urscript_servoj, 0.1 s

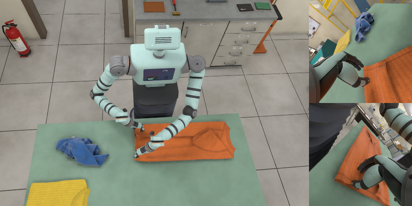R joints 5 36 -21 128 85 -94 -4, 304 -144 866, 0 1 -100, 26 96 0, 31, tips 13 18 105, 18 62 105, 3 61 105. L joints 57 2 -46 65 72 -73 0, 482 -137 880, 0 0 -100, -29 96 0, 32, tips 12 -17 104, 17 -62 105, 3 -61 105. Torso joints 299. Base. Camera 897 -176 2289, -48 10 -87, 10 99 6
servoj([0.0882, 0.6227, -0.3687, 2.2320, 1.4766, -1.6470, -0.0756]) # right
rq_move(156) # right
set_thumb([0.013, 0.018, 0.105]) # right
set_index([0.018, 0.062, 0.105]) # right
set_middle([0.003, 0.061, 0.105]) # right
servoj([0.9911, 0.0400, -0.7953, 1.1274, 1.2610, -1.2709, 0.0012]) # left
rq_move(155) # left
set_thumb([0.012, -0.017, 0.104]) # left
set_index([0.017, -0.062, 0.105]) # left
set_middle([0.003, -0.061, 0.105]) # left
set_torso([0.299])
set_base([0.000, 0.000, 0.0000])

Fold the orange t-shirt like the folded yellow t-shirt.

servoj([0.0764, 0.6062, -0.3707, 2.2164, 1.4578, -1.6386, -0.1001]) # right
rq_move(155) # right
set_thumb([0.013, 0.017, 0.105]) # right
set_middle([0.003, 0.062, 0.105]) # right
servoj([1.0077, -0.0082, -0.7953, 1.0232, 1.2655, -1.2129, -0.0966]) # left
rq_move(154) # left
set_thumb([0.013, -0.017, 0.104]) # left
set_index([0.017, -0.061, 0.105]) # left
set_middle([0.004, -0.061, 0.105]) # left
set_base([0.000, 0.000, -0.0002])
